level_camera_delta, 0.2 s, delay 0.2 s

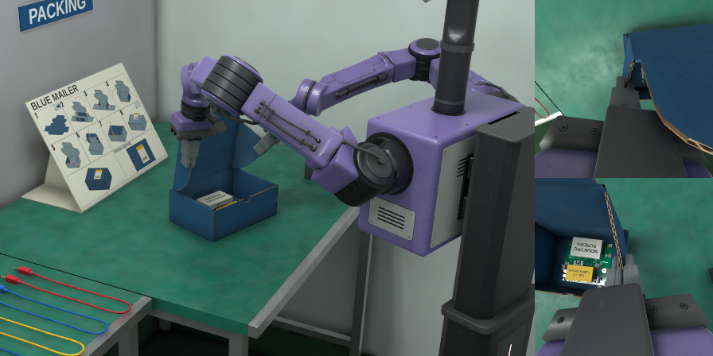R 14 769 1938, -55 77 33, 46 -4 88, 6. L -155 743 1777, -14 98 13, 86 5 51, 2. Base. Camera 929, 2 40 92, 100 -4 0

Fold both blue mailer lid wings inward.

R493516477506534517494 L521514502517466504498 B500500500
